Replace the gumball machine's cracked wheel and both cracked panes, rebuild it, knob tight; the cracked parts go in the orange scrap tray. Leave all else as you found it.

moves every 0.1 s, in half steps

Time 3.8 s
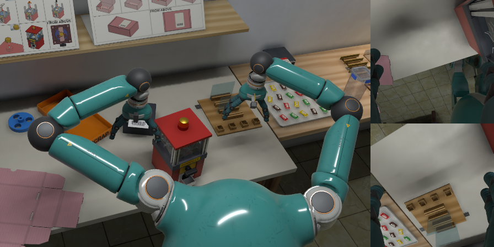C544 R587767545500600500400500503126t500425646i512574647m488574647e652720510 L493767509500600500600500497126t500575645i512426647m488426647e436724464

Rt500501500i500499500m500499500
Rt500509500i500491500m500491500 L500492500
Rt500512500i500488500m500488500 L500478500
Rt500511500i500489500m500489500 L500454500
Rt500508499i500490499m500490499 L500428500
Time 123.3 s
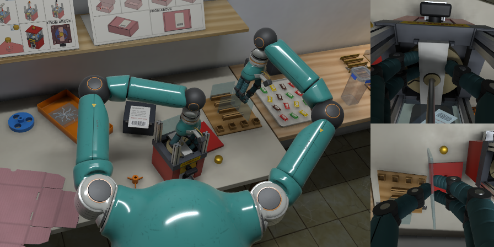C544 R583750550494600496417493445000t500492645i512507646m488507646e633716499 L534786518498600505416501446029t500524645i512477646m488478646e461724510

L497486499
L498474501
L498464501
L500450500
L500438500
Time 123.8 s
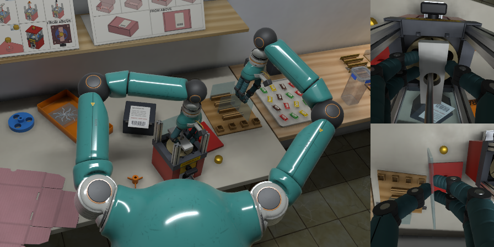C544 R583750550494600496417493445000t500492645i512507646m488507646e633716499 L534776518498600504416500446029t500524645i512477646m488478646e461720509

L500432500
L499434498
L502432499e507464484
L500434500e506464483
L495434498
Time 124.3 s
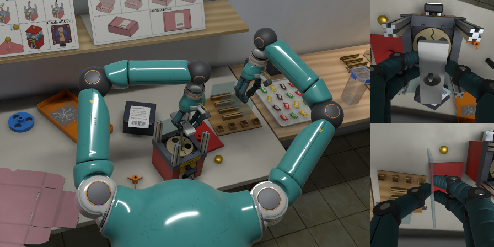C544 R583750550494600496417493445000t500492645i512507646m488507646e633716499 L534758518497600504416500446029t500524645i512477646m488478646e462711505

L480440497
L445468496
Rt500515492i500489495m500486493 L411500497
L397520496e401516478
L396530494e399520471
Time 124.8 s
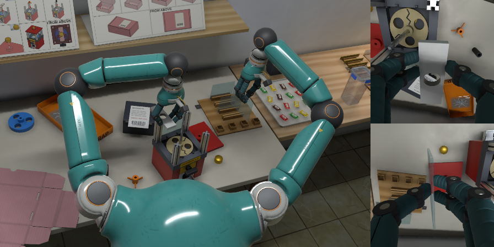C544 R583750550494600496417493445000t500492645i512507646m488507646e633716499 L514755517498600505416501446029t500524645i512477646m488478646e446711501

L403542494e407526469
L410554499
L422568504
L433580507
L449590515500500500500
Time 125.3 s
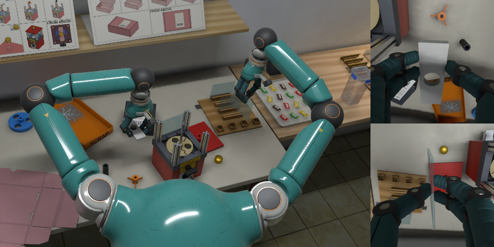C544 R583750550494600496417493445000t500492645i512507646m488507646e633716499 L492773518498600505416501446029t500524645i512477646m488478646e424721493

L462596519
L476600523
L484600525e490542506
L491600528e497542511
L494600531e504544516
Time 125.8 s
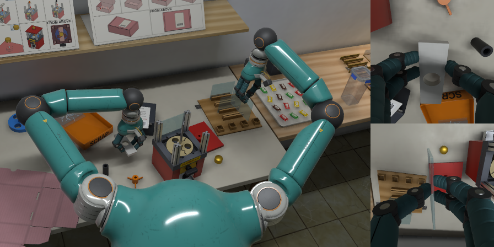C544 R583750550494600496417493445000t500492645i512507646m488507646e633716499 L487797524498600504416501446029t500524645i512477646m488478646e419734493

L498594526e507542517
L500580521
L500560512
L500542504
L500528500
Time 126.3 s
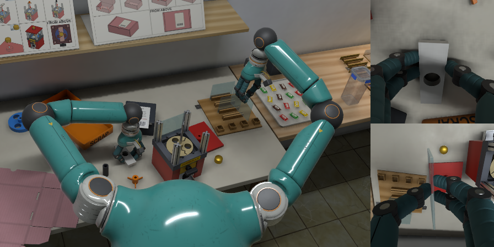C544 R583750550494600496417493445000t500492645i512507646m488507646e632717499 L487818528498600504416501446029t500524645i512477646m488478646e421743497

L499518498
L500510500
hold
hold
Lt500492498i500506499m500507498
L497512499t500499500i500500501m500500501
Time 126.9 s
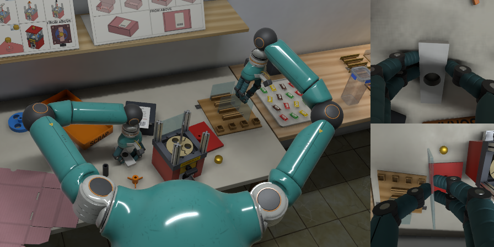C544 R583750549494600496417493445000t500492645i512507646m488507646e632717499 L487819528498600504416501446030t500525645i512478646m488478647e421744497

Lt500501500i500498500m500498500
Lt500503500i500497500m500497500
Lt500504500i500495500m500496500
Lt500505500m500496500
Lt500506501i500495501m500495500
L499506498i500495501
L499494498500500500500t500507502i500494502m500495501
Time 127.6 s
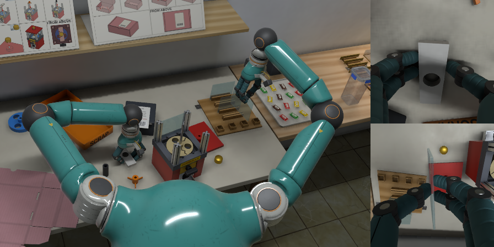C544 R583750549494600496417493445000t500492645i512507646m488507646e632717499 L487819528498600505416501446034t500526644i512475645m488475646e421744497

L499476498t500507502i500494502m500496501
L498450497t500502501i500497501
L498430492t500499500i500501500m500499500
L497412486503500501500i500501500e493452483
L496402480e494446481
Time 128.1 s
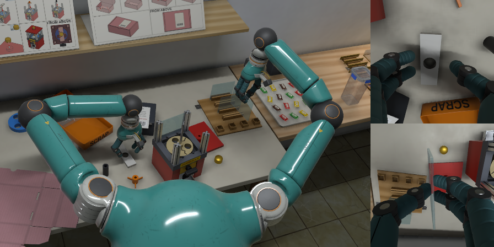C544 R583750550494600496417493445000t500492645i512507646m488507646e632717499 L486804527498600506416501446044t500531645i512471646m488470647e419737494

L499398478501500502500e497450483
L505400476501500502500e505454488
L514400476502500503500e510456494
L524402477e518454499
L536408478501500502500e532454508
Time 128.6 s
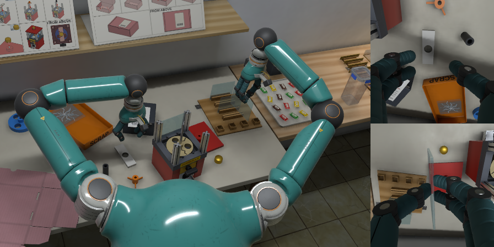C544 R583750550494600496417493445000t500492645i512507646m488507646e633716499 L488779521496600508416501446043t500531645i512471646m488470647e420724491

L550414479501500502500e545454516
L564424483501500502500
L577434487502500503500
L587448488
L594462491503500501500
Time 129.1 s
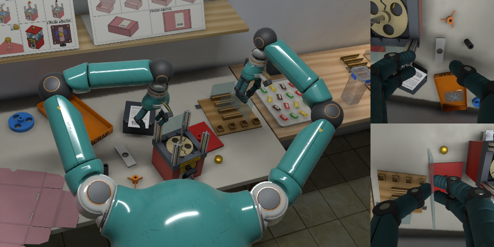C544 R583750550495600496417493445000t500492645i512507646m488507646e633716499 L507756516494599509416500446043t500531645i512471646m488470647e438712498

L598474496503500501500e595468523
L599484497503500501500e597472517
L593492499503500501500
L576498501
L551500501
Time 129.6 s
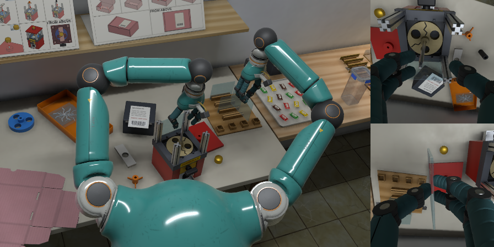C544 R584750550494600496417493445000t500492645i512507646m488507646e633716499 L533752515492599511416500446043t500531645i512471646m488470647e463706503

L528500501502500499500
hold
hold
hold
L495508507503500501500t500495500i500505500m500505500
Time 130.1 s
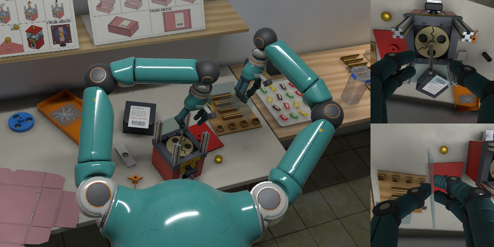C544 R583750550494600496417493445000t500492645i512507646m488507646e633716499 L536752515493599512416500446043t500531645i512471646m488470647e466706503

L490516515505500504500
L482530526509500509500i500505500m500505500
L476544534515500510500i500501500m500501500
L482556529513500507500t500493499i500505499m500505499e490516508
L489564517506500503500t500498500i500502500m500502500e492522511
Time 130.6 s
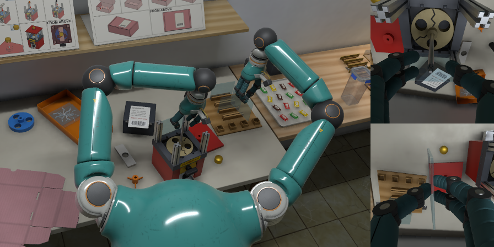C544 R583750550494600496417493445000t500492645i512507646m488507646e633716499 L532760521487597520416500446034t500526645i512476646m488475647e464709505

L495566507t500492498i500506499m500507499e496526514
L498568501t500502501i500499501m500500501
L500566500
L500564500t500504501
L500550500m500498500
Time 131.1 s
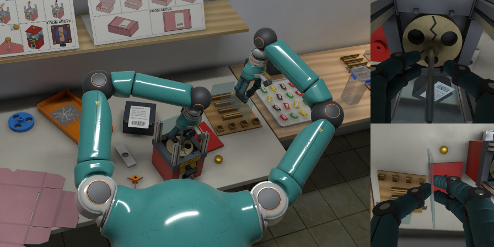C544 R583750550494600496417493445000t500492645i512507646m488507646e633716499 L531778523486597522416500446028t500523646i512478647m488478647e464718508

L500536500i500499500
L500524500
L500520500
hold
L498508501498500501500
hold
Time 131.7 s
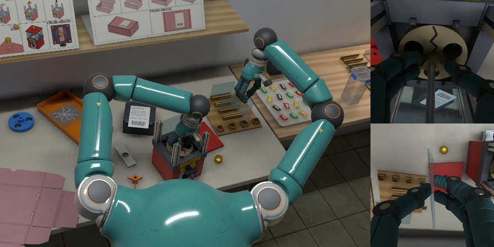C544 R583750549494600496417493445000t500492645i512507646m488507646e633716499 L531786523486596523416501446030t500525645i512477646m488476647e464720510

hold
Lt500495500i500504501m500505500
hold
Lm500505500
Lt500495500i500505500m500506500
Lt500500501i500505500m500506500
